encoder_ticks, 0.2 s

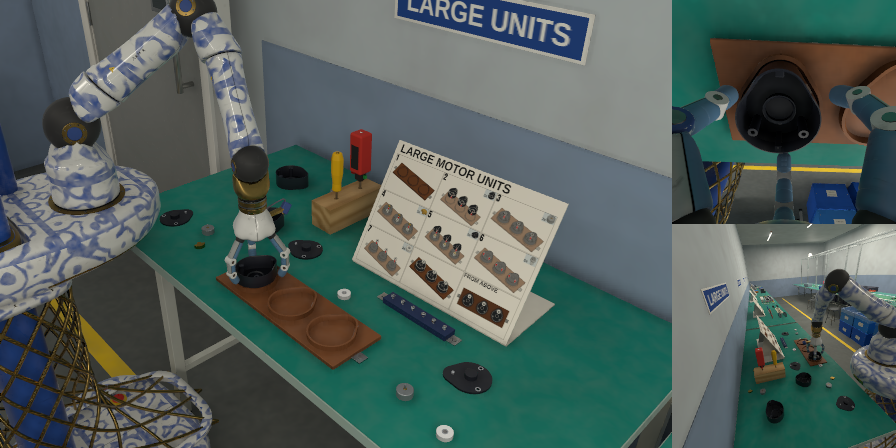R joints 19 48 -42 122 61 35 11, 279 -308 47, 0 1 -100, -47 -88 -1, 99, tips 0 -58 146, 50 28 146, -50 29 146. Torso joints 589. Base. Camera -415 -1290 871, 59 62 -51, 73 -69 1
2264,2591,1568,3442,2746,2444,2177,99,0,-58,146,50,28,146,-50,29,146,589,0,0,2048

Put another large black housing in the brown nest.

2212,2550,1514,3452,2691,2479,2245,105,0,-61,146,53,30,146,-53,31,146,589,0,0,2048
